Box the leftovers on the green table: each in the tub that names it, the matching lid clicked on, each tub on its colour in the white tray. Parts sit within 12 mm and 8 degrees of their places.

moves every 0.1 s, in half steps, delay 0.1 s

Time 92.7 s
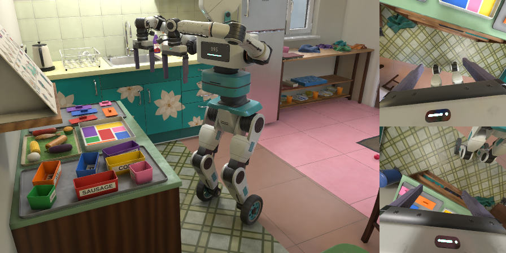C522 R432608728500600500572500431128e449548800 L481604649500600499428500569128e550545621

hold
L506502494
L519504483
L540508463497500501500
L562514443497500503500
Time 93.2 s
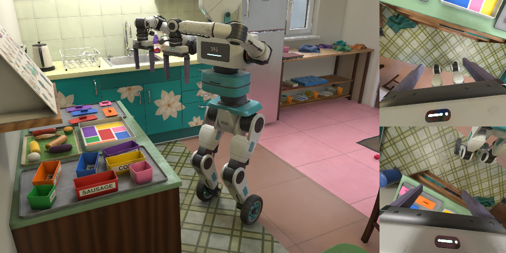C522 R432608728500600500572500431128e449548800 L484605646500600499428500569128e552545620

L577516430496500505500
L585518421497500503500e600512450
L589518421497500503500e606514458
L590518423495500502500e609520466
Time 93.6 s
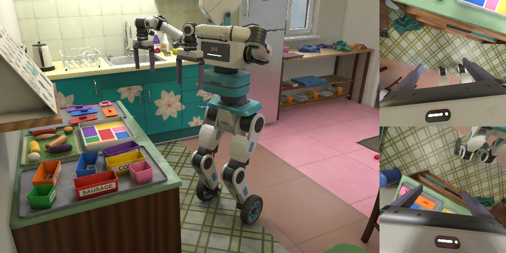C522 R432608727500600500572500431128e449548801 L501608631496600497428500569128e571547609

L594518425495500502500e610526475
L598516430495500502500e613528484
L603514436495500502500
L605514441495500502500
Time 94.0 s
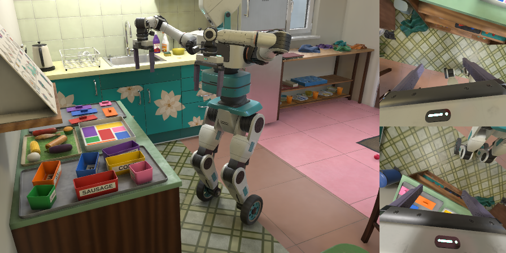C522 R432608727500600500572500431128e449548801 L522612615493599493428500570128e596553603

L607512448495500502500
L611510454495498502500
L613510461495498502500
L616508466495500502500
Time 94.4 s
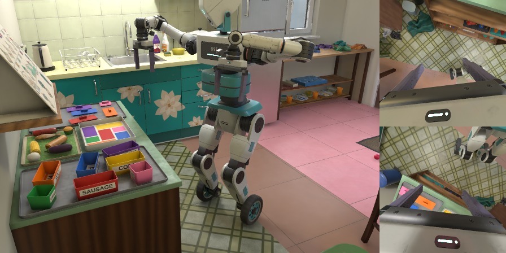C522 R432608728500600500572500431128e449548801 L546615604489599489428500569128e623563606

L617506473495500502500
L619504480495500502500
L619504486495500502500
L621502493495500502500e572572586
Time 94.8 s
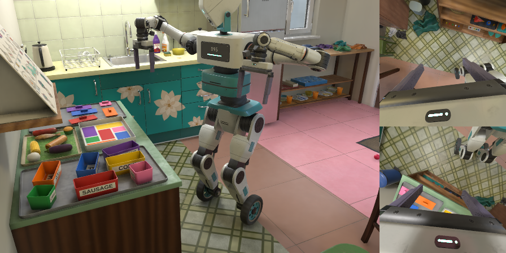C522 R432608728500600500572500431128e449548800 L571616599486598486428500570128e647576619

L621500500497498503500e560574591
L619500503497498503500e552554599
L609500502496500501500e549522602
L592498502496500501500e537506589
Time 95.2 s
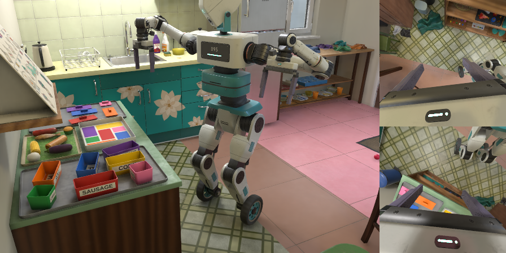C522 R432608727500600500572500431128e449548800 L597617599482597483428499569128e662591640

L565498501e516518552
L536498500e492546504
L513498498e482546479
Le489522483
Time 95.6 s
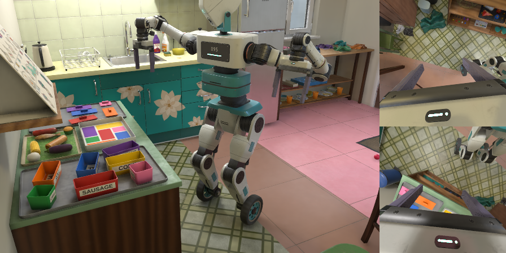C522 R432608728500600500572500431128e449548800 L609616599481596481428500570128e666597652

L501500498
L502500501
hold
B500500505
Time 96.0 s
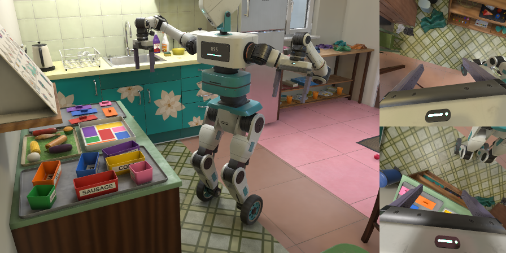C522 R432608728500600500572500431128e449548800 L610616599482597481428500569128e664600650

B500500519
B500500536
R501500498 B500500551
L502502501 B500500560
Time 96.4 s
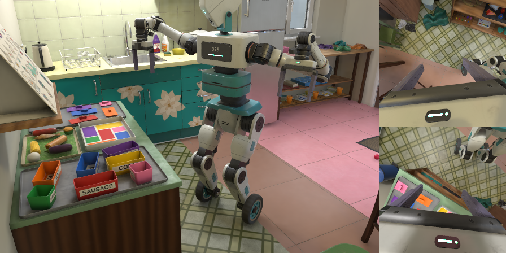C522 R432608718500600500577500436128e445548794 L619616603484597480423500564128e668600656

R501500498 L502500501 B500500564
B500500561
B500500553
B500500540
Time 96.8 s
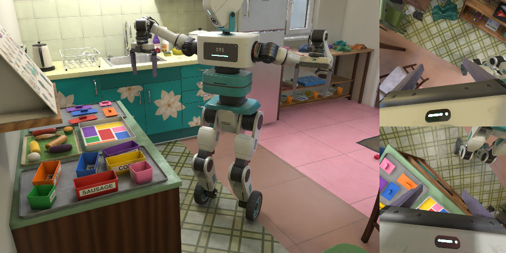C522 R436608694500600500588500452128e434547771 L641616617488597477412500548128e679600678

B500500523
R499500502 L498500499 B502500507
L497500498 B508500499
L497500498500500500500 B517500499
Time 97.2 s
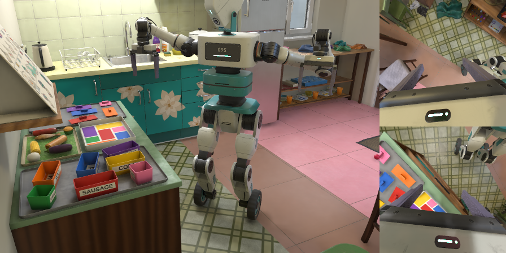C522 R438608687500600500590500457128e431547761 L647616621489596476410500543128e683600687

B528500500
B537500500
B545500500
B552500500
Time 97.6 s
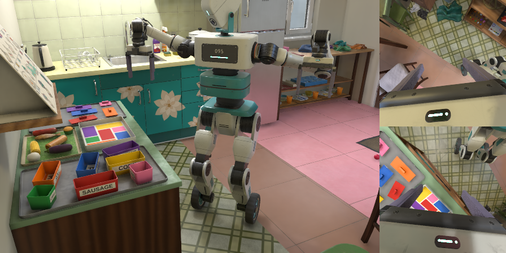C522 R432608675500600500590500457128e426547752 L641616609489596476410500543128e678600677

B558500500
B562500501
B565500501
B567500500
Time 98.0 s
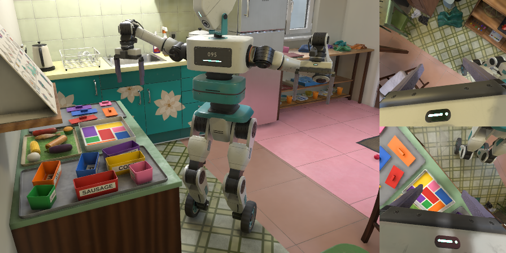C522 R421608651500600500590500457128e416547729 L630616586489596476410500543128e667600655

B568500500
B567500500
B564500500
L502500501 B560500500
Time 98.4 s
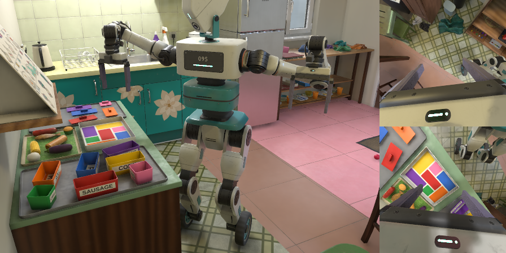C522 R409608624500600500590500457128e403547702 L618616559489597476410500543128e655600628

B555500500
B549500500
B542500501
B534500501
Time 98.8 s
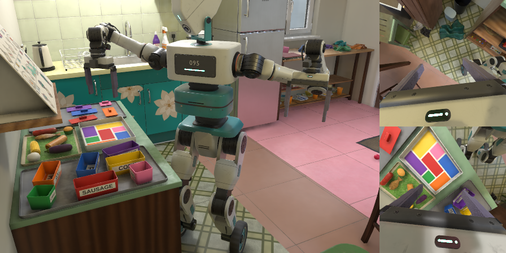C522 R399608603500600500590500457128e392547680 L608616537489597476410500543128e644600606

B524500500
B514500499
hold
R500498503
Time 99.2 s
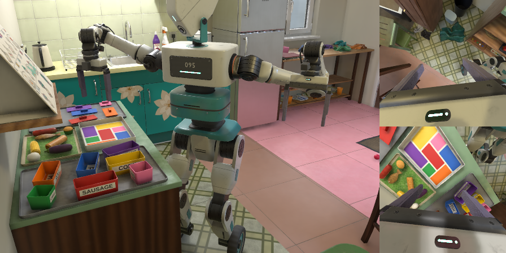C522 R395608595500600500590500457128e387547669 L604616529489597476410500543128e639600595

hold
hold
hold
hold
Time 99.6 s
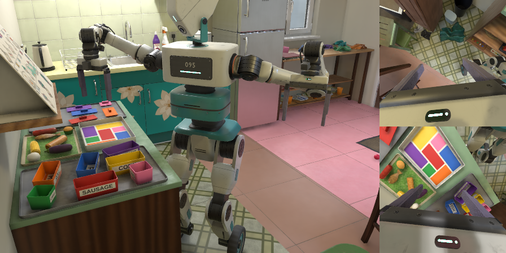C522 R395608595500600500590500457128e387547670 L604616529489597476410500543128e639600596

R494504505499504502500
R479514511499514504500
R463528519497524508500
R453542525497534510500e493546532
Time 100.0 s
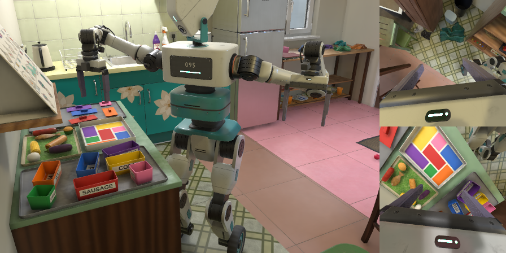C522 R392610597498600500587502451128e387550671 L604616529489596476410500543128e639600595

R450554525496540512500e492556529
R453562519493542512500e492570527
R464566507490542513500e490584523
R476564494487538513500e491582508
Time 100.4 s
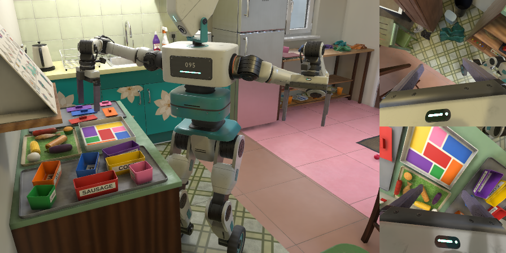C522 R381623601489599496568505427128e385563678 L604616529489596476410500543128e639600595

R489558481487532513500e492576497
R498548473487524510500e493566487
R505536474490518507500e494552485
R507522475491512505500e496538482
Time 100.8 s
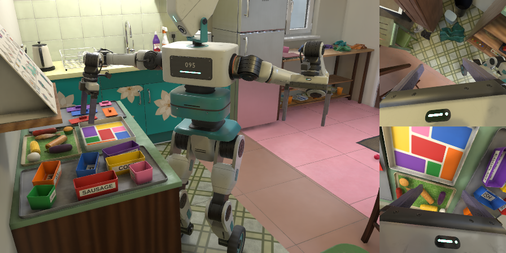C522 R379634597480597491550502413128e383580677 L604616529489597476410500543128e639600595

R505510484495506504500
hold
hold
hold
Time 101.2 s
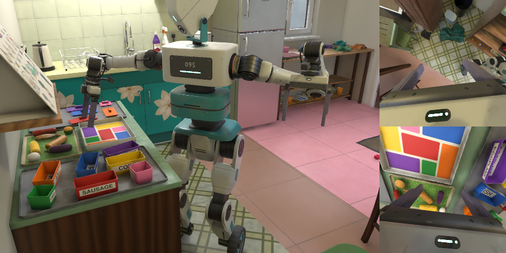C522 R380636594477597488546500411128e383586675 L604616529489597476410500543128e639600596

hold
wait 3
R484506495498500503460
R467516487495500509460
R444526477491500515460
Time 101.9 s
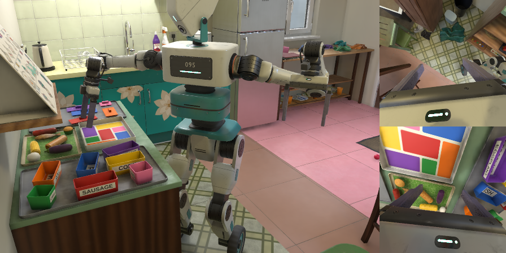C522 R378637593475596487546500411124e383585675 L604616529489596476410500543128e639600596

R427536467489500521460
R418536465487500523460
R423534466489500521475
R441526475492500517500
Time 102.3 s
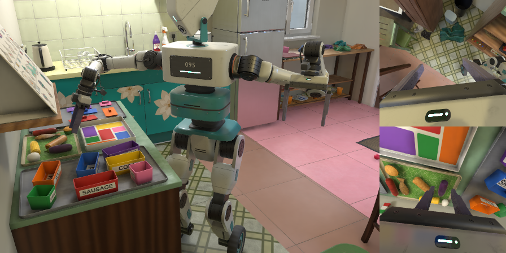C522 R362645587461590480546500411050e383587675 L604616529489597476410500543128e639600596

R463516482494500511500
R482506491
hold
hold
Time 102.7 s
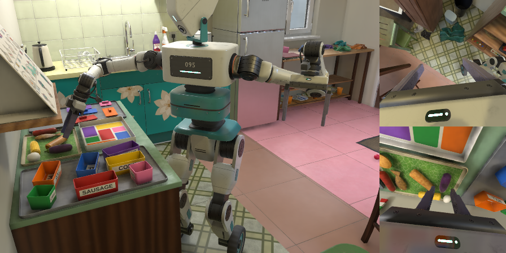C522 R355648584456587477546500411050e383591674 L604616529489596476410500543128e639600596

hold
R500500500
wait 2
R493510492500504500500
R487522487500510500500
R483530482500512500500
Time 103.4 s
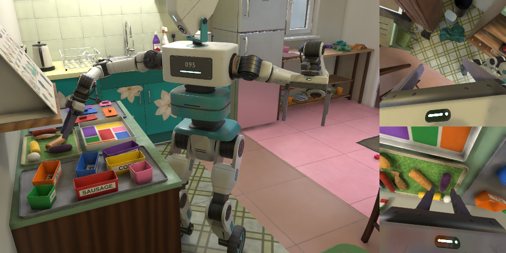C522 R354649583455587478544500410050e383593673 L604616529489596476410500543128e639600596

R479534481499510502500
R475544483499506502500
R474550488500502500497
R481538493500500500496
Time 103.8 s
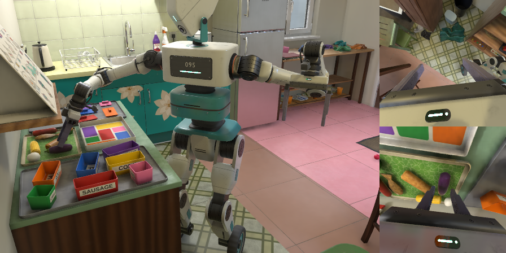C522 R350658579454587481538500408050e385603667 L604616529489596476410500543128e639600596

R489520494
R497510498
R498502499500500500497
R499500502
